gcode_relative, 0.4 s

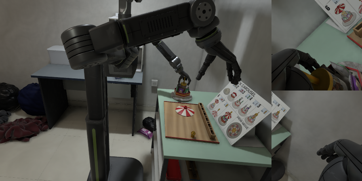R 370 -431 522, 0 0 -100, 100 0 0, 81, tips 13 -10 103, 18 89 104, 3 90 105, -11 90 102, -24 88 86. L 510 405 125, -1 1 -100, -100 1 1, 61, tips 13 -2 104, 20 -76 105, 5 -76 105, -8 -33 55, -18 -33 48. Base. Camera 139 -934 720, -1 89 -45, 100 4 5

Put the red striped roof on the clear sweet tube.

T2 G91 G1 X-0.3 Y-5.7 Z33.6 A0.0 B0.0 C0.0 S59.9
T2 M100 (little) 0.8 0.5 2.8
